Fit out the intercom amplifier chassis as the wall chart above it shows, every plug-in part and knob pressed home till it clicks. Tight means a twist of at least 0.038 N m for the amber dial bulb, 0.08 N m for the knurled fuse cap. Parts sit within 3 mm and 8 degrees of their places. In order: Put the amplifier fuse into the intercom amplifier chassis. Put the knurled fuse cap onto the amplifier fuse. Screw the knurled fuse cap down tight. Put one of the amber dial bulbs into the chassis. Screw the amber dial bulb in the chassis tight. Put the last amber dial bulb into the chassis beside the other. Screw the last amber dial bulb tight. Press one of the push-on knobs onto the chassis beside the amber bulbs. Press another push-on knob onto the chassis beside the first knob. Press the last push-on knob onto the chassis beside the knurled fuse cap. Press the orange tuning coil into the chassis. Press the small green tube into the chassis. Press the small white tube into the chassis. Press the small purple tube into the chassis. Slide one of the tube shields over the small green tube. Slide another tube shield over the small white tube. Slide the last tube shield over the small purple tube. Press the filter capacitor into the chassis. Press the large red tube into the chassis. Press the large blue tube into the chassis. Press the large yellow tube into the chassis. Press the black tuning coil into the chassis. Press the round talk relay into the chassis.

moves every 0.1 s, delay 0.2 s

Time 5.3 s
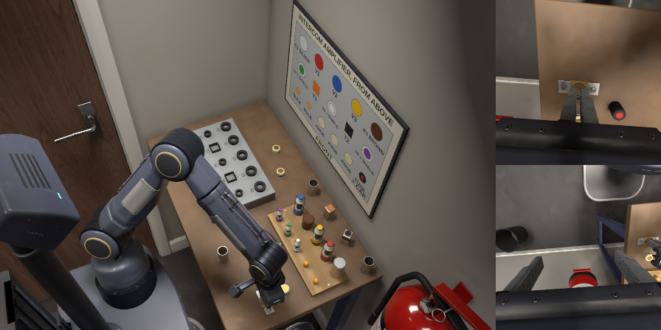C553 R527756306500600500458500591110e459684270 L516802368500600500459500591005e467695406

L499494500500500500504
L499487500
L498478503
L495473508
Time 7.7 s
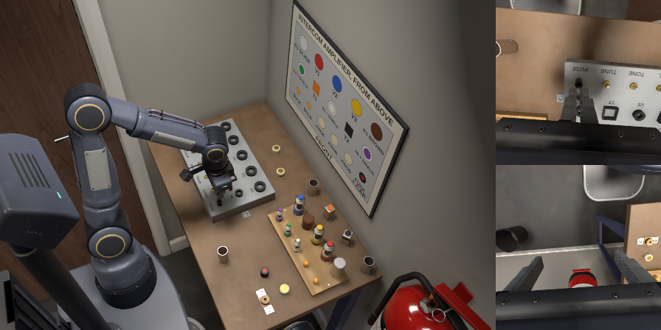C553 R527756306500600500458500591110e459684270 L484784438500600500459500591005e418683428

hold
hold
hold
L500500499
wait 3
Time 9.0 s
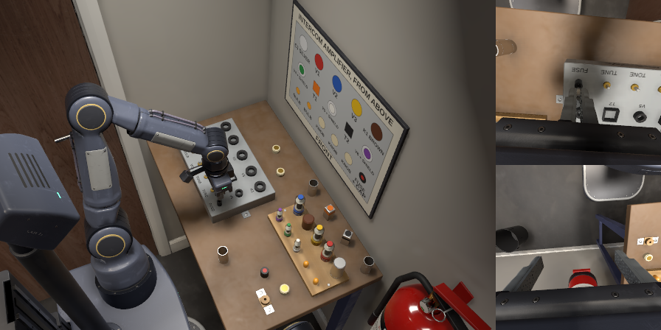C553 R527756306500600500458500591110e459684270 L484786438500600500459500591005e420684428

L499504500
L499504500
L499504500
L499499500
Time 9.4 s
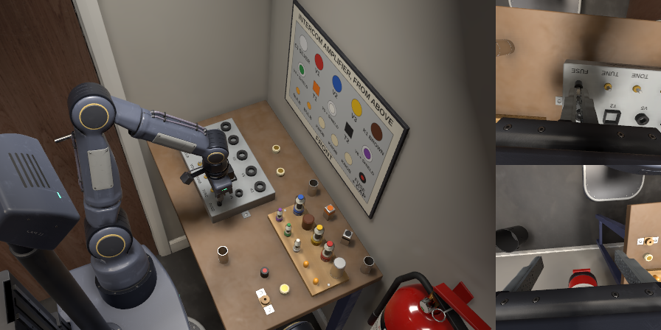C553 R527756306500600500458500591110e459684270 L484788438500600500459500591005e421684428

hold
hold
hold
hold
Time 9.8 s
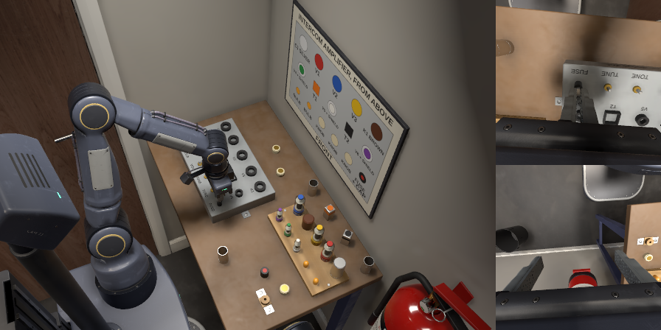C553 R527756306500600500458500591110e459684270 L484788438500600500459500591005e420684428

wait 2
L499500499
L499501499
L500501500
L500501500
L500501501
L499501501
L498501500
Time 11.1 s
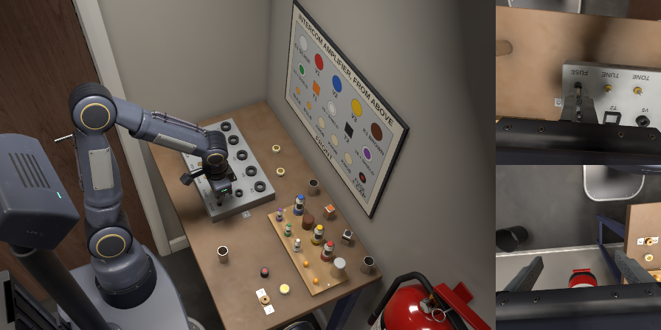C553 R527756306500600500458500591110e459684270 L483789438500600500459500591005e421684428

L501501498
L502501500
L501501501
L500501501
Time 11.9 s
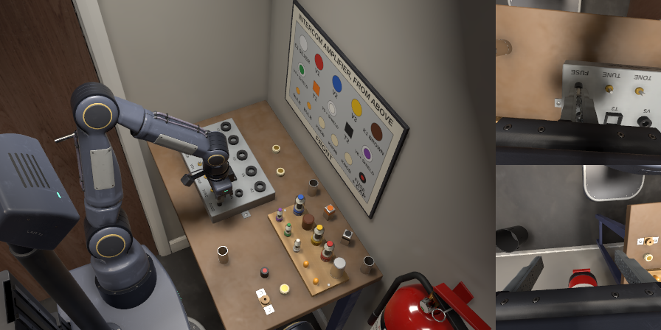C553 R527756306500600500458500591110e459684270 L484790439500600500459500591005e422684429

L499502499
hold
hold
hold
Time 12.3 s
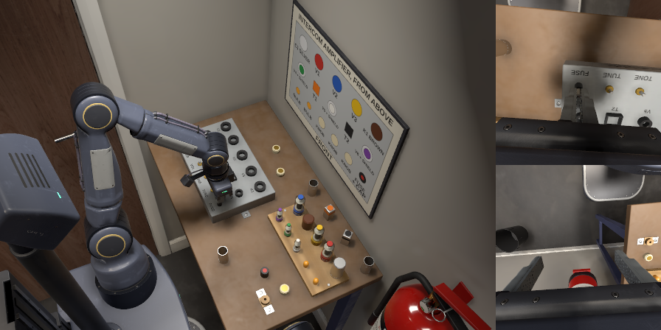C553 R527756306500600500458500591110e459684270 L484791438500600500459500591005e422684429

hold
L499502500
L499503500
L499504499
L499503499
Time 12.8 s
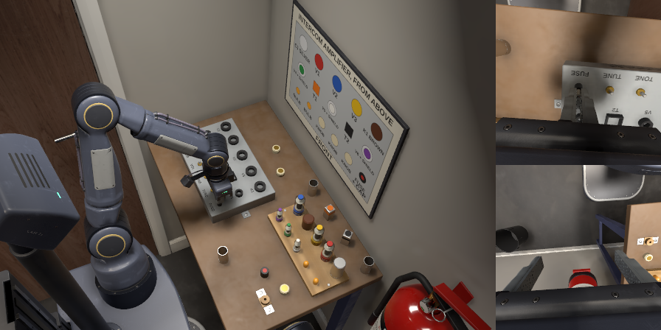C553 R527756306500600500458500591110e459684270 L484791438500600500459500591005e423684429

hold
hold
L499500500500500500513
hold
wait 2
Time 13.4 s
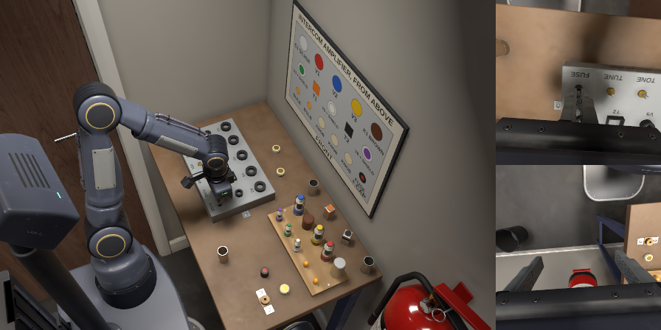C553 R527756306500600500458500591110e459684270 L484792438500600500459500591005e423684429

hold
hold
L499497500
L499492500
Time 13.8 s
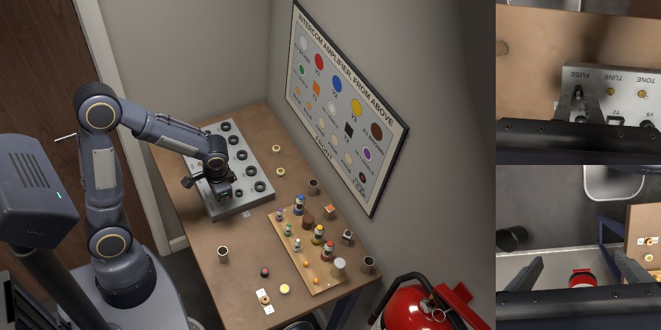C553 R527756306500600500458500591110e459684270 L484792438500600500459500591018e423684429

L500486498
L502481494
L508482486500500500524
L516488475
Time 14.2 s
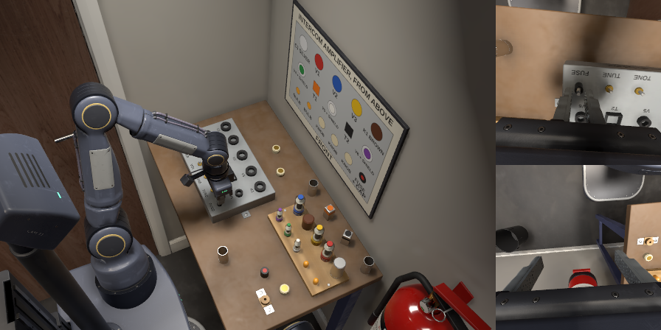C553 R527756306500600500458500591110e459684270 L484787437500600500459500591018e420684428

L522496465
L527501458
L528505456
L528507455
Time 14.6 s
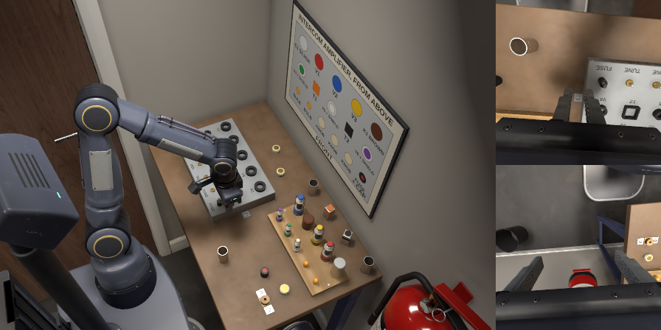C553 R527756306500600500458500591110e459684270 L493785424500600500459500591034e427684427

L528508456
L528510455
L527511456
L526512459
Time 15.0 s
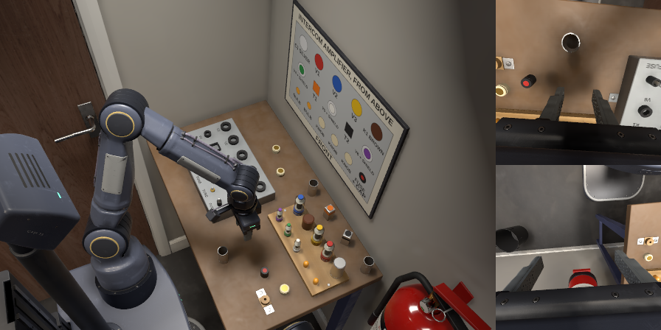C553 R527756306500600500458500591110e459684270 L505789406499600500459499591042e443686424

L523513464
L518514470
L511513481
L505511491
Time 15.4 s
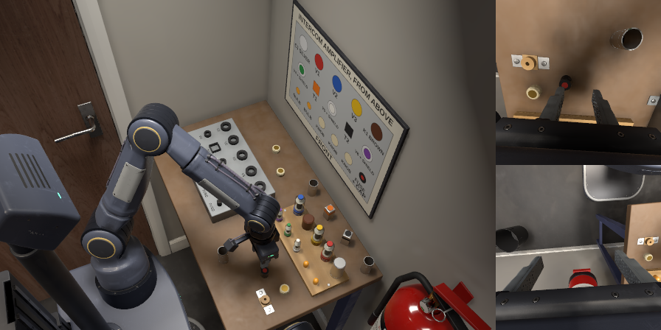C553 R527756306500600500458500591110e459684270 L515794390499600501459499591042e457690417

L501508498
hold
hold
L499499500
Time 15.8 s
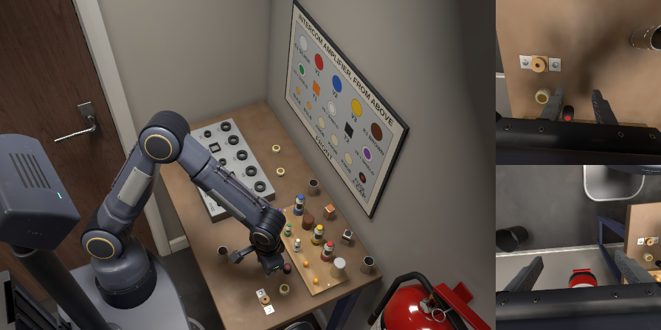C553 R527756306500600500458500591110e459684270 L516798388500600500459500591042e460692415

hold
L501499500
L505500501
L512500503
L522499505
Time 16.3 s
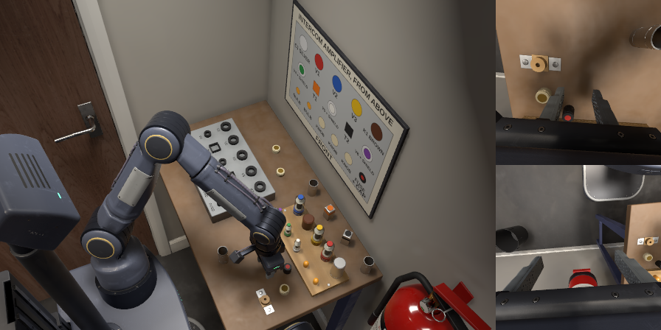C553 R527756306500600500458500591110e459684270 L518798388500600500459500591042e461692415

L527499506
L527500505
L521499504
L514499503
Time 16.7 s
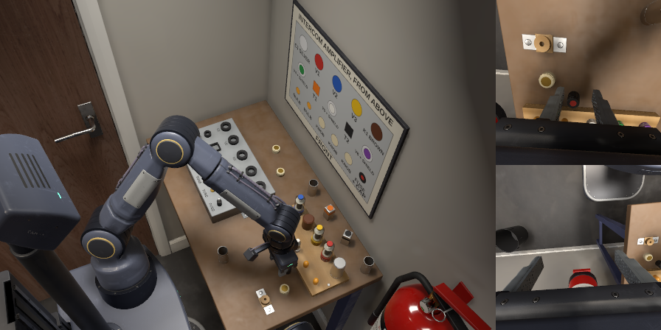C553 R527756306500600500458500591110e459684270 L528798390500600500459500591042e467697415

L508499502
hold
hold
hold
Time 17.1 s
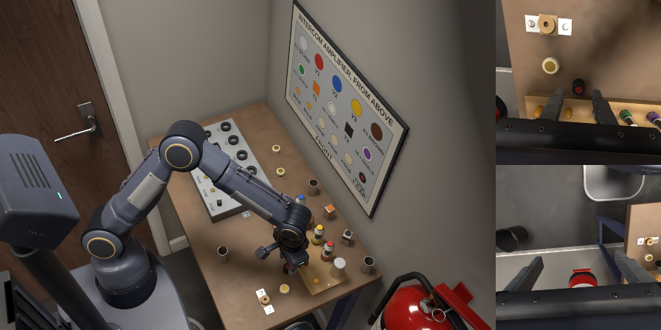C553 R527756306500600500458500591110e459684270 L532798390500600500459500591042e470699414

L499499500
L499500500
L499503500
L499508501
L499513501
L499518501
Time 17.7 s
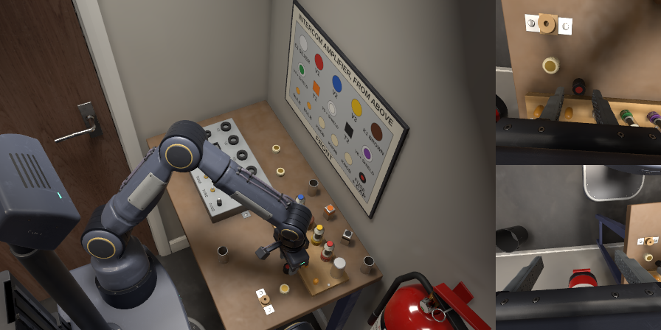C553 R527756306500600500458500591110e459684270 L532799390500600500459500591042e470699414

L499516500
L499510500500500500460
L499504500500500500460
L499501500500500499460
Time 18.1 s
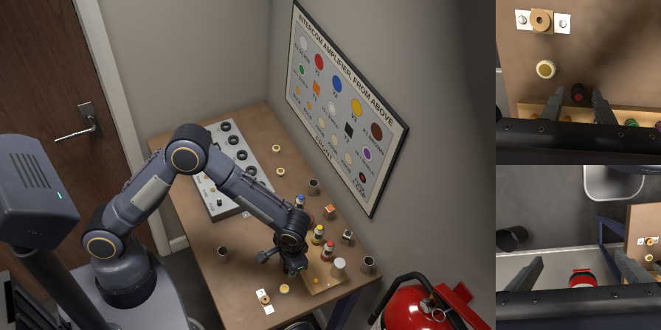C553 R527756306500600500458500591110e459684270 L532805390500600500459500591042e473701414

hold
L499499500500500500469
hold
L499499500500499500500
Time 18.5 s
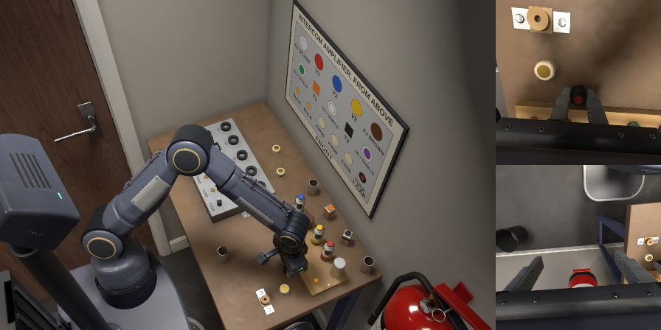C553 R527756306500600500458500591110e459684270 L532806390500600500459500591022e473702414

L498493501500493500500
L498487501500486500500
L494477505500474500500
L489471510500463500500
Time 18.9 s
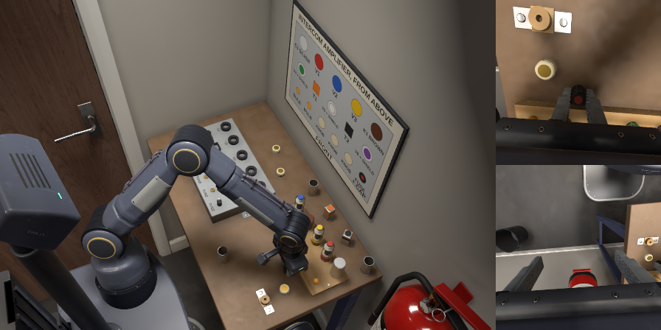C553 R527756306500600500458500591110e459684270 L532804391500600500453500588022e472700413

L480469518500458500500e471479503
L473472525500457500500
L466475533500455500500
L462480536500456500500
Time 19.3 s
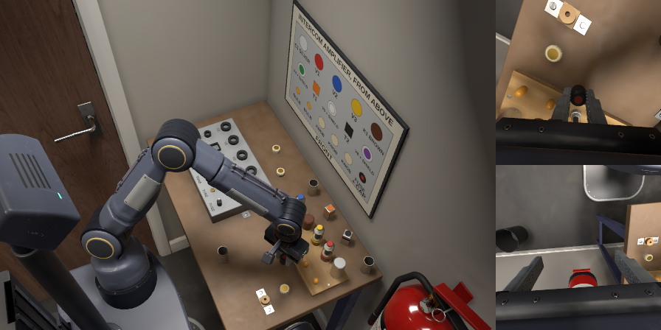C553 R527756306500600500458500591110e459684270 L527793396500600500415500552022e460692413

L459484539500456500500
L459487540500456500500
L459490540500456501500
L458491541500456501500
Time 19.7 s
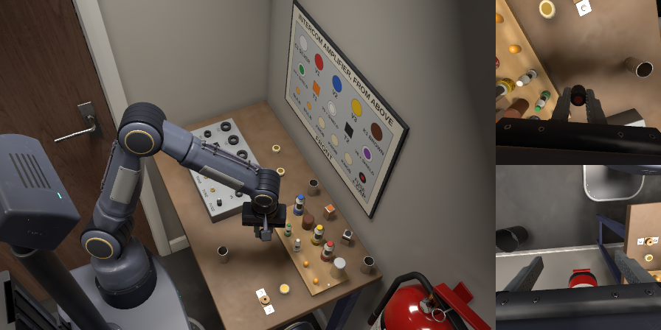C553 R527756306500600500458500591110e459684270 L511785411500600500400500491022e443684417

L458492540500456500500
L460492538500456500500
L465494533500456501500
L471497527500458501500
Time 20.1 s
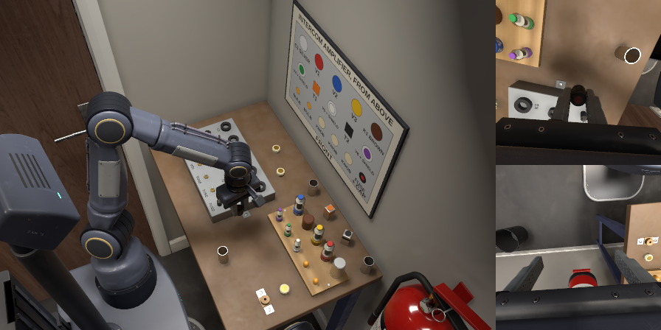C553 R527756306500600500458500591110e459684270 L494782428501600500426500433022e426681420

L481501518501468501500
L489503510501482500500
L496503503501493500500
hold
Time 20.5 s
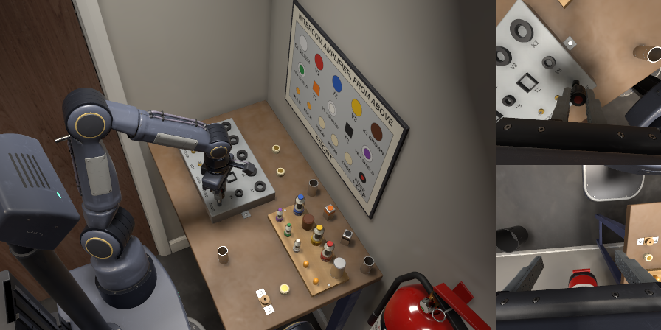C553 R527756306500600500458500591110e459684270 L484781438500600500469500405022e420681421

hold
hold
L499503500
L498508500
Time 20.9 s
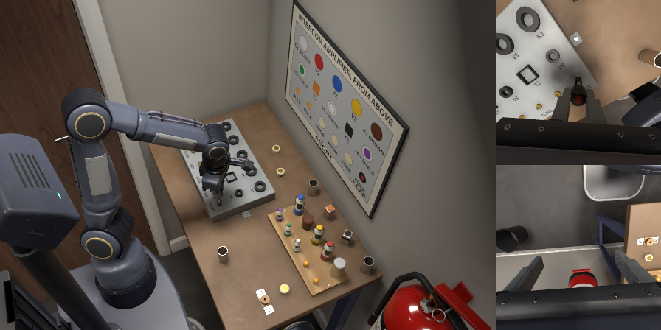C553 R527756306500600500458500591110e459684270 L484782438500600500473500404022e420681421

L498512500
L499514500
L499513500
L499510500
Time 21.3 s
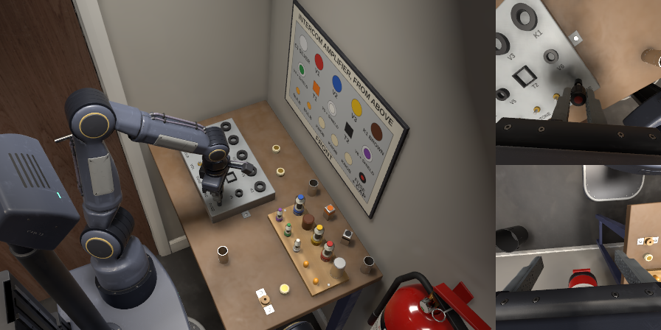C553 R527756306500600500458500591110e459684270 L483787438500600500473500404022e423681421

L499505500
hold
hold
hold
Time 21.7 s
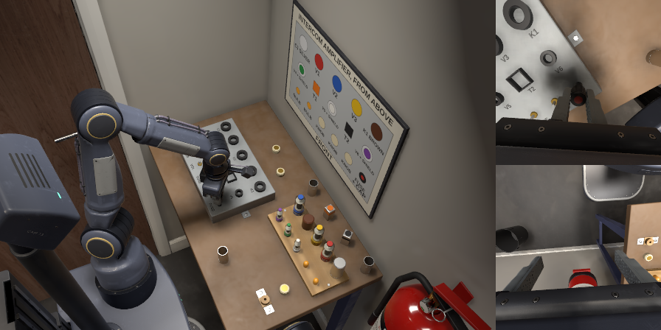C553 R527756306500600500458500591110e459684270 L483790438500600500473500404022e425682421

L500501499
L500502499
L500503500
L499503500
L499499500
hold
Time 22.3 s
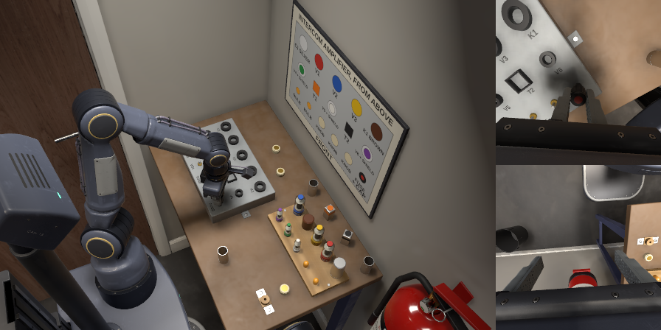C553 R527756306500600500458500591110e459684270 L484790438500600500473500404022e426682421

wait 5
L499501500
L498502499
L498503500
L499502500
hold
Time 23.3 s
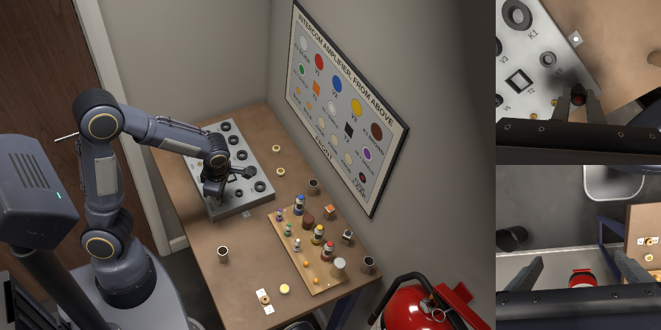C553 R527756306500600500458500591110e459684270 L484790438500600500473500404022e426682421

L498501501
L497501501
L496501500
L497501498
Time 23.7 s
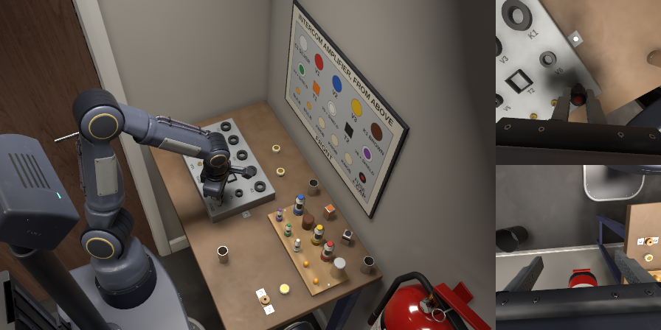C553 R527756306500600500458500591110e459684270 L483790439500600500473500404022e426682421

L498500497
L499501497
L500501498
L501501499
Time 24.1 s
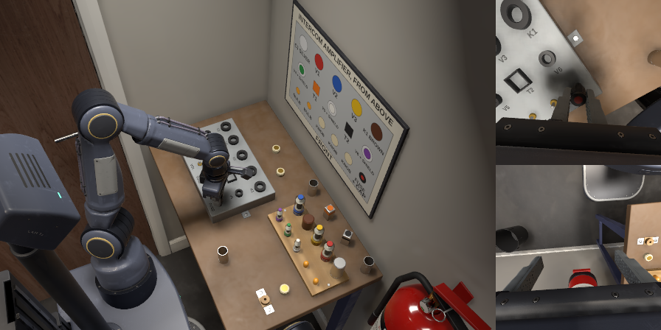C553 R527756307500600500458500591110e459684270 L483791438500600501473501404022e426682421

L501501500
L500501501
L499501501
hold
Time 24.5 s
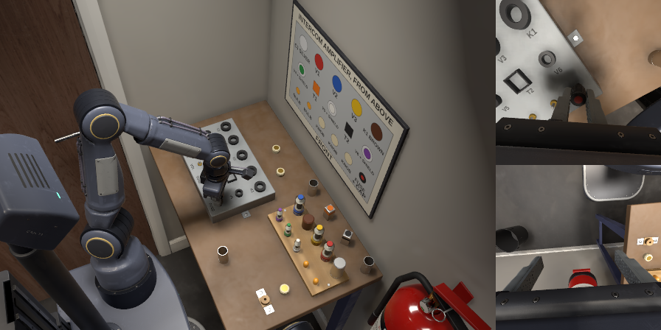C553 R527756306500600500458500591110e459684270 L483791438499600500473500404022e427682421

L499501500
L499501499
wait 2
L499501499500522500500
L499501499500545500500
L499501499500555500500
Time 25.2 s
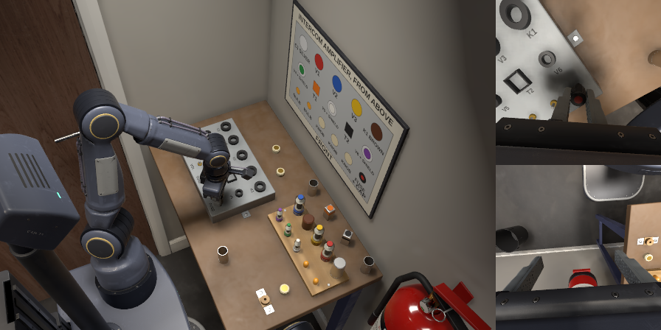C553 R527756306500600500458500591110e459684270 L483791438500600500473500404022e426682421

L499501499500556500500
L499501499500557500500
L499501499500556500500
L499501499500555500500
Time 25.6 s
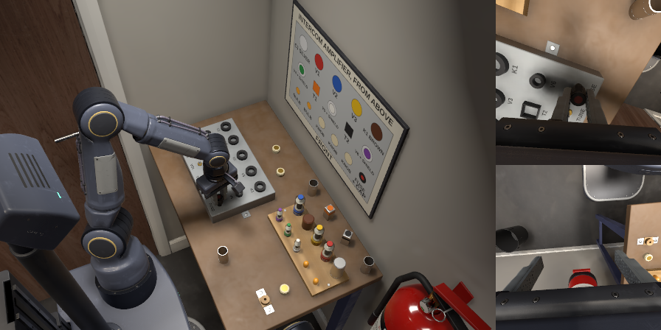C553 R527756306500600500458500591110e459684270 L484791438500600501411500454022e425682424

L499501499500557500500
L499501499500557500500
L498501499500557500500
L498501499500557500500
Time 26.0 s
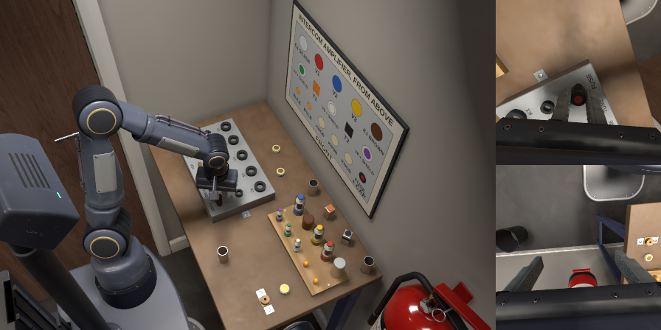C553 R527756306500600500458500591110e459684270 L484791438500600500405500532022e424683425

L498501499500556500500
L498501499500556500500
L498501499500557501500
L498501499501557500500
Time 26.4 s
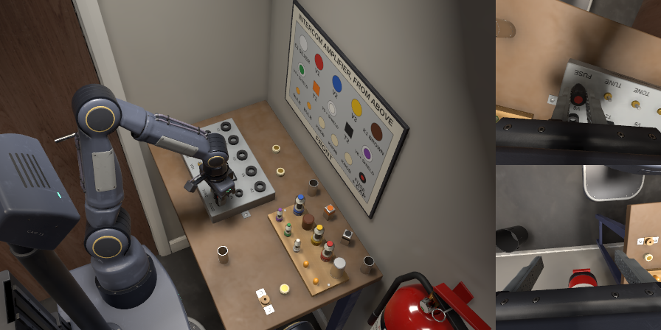C553 R527756306500600500458500591110e459684270 L484791438501600500457500590022e423684427

L498501500501557500500
L498501500501556500500
L498501500501558500500
L498501500501558500500
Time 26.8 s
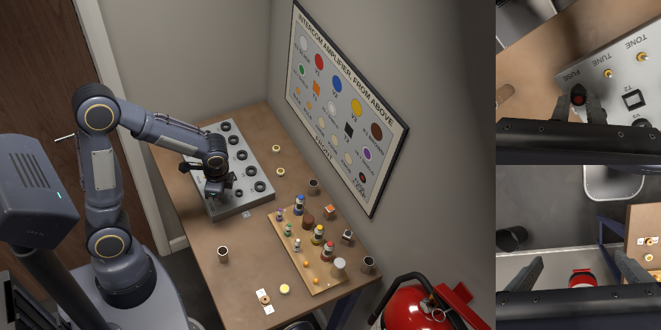C553 R527756306500600500458500591110e459684270 L484791438500600500535500594022e423684429

L498501500501557500500
L498501500501557500500
L498501500500556500500
L498501500500557500500
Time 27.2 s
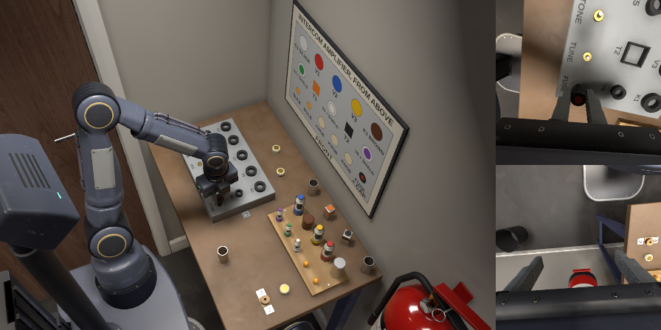C553 R527756306500600500458500591110e459684270 L484791438500600500592500538022e422685430

L499501500501557500500
L499501500500556500500
L499501500500557499500
L499501500500557499500
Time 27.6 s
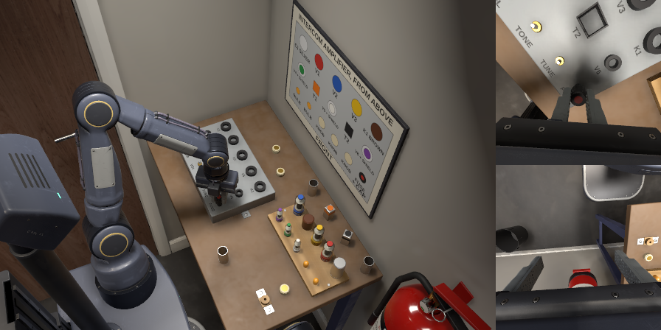C553 R527756306500600500458500591110e459684270 L484791438499600500591500459022e422686432

L499501500500553500510
L499501500500534500509
L499501500500514499500
hold
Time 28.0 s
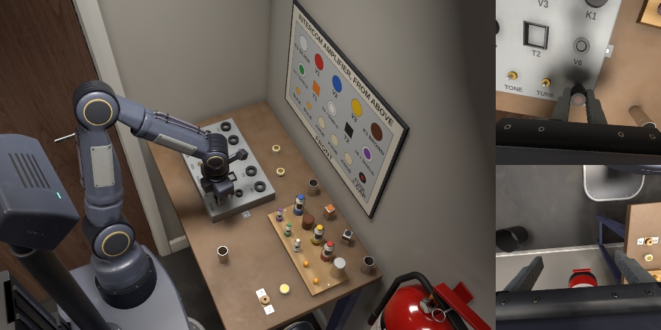C553 R527756306500600500458500591110e459684270 L483792438499600500538500408022e421686433

hold
hold
L499499499500497500500
L499499499500479500500
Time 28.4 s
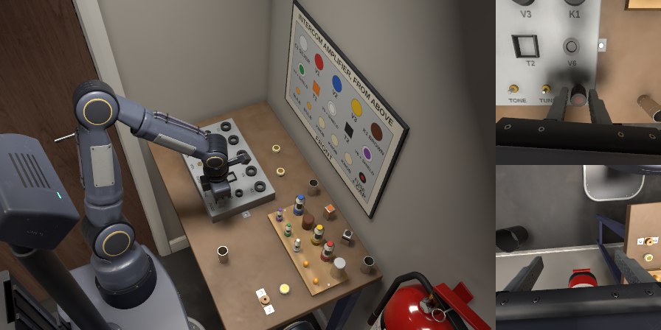C553 R527756306500600500458500591110e459684270 L483792438500600500533500406031e421686433

L499499500500459500500
L499499500500447500500
L499499500500445500500
L499499500500446500500
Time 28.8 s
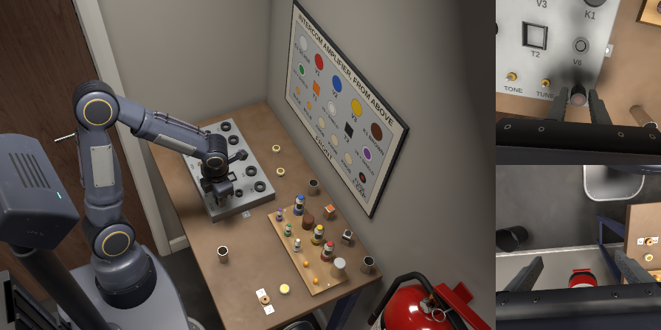C553 R527756306500600500458500591110e459684270 L483792438500600500567500426031e421686432

L499500500500446500500
L499500499500447500500
L499500499500445500500
L499499500500445500500
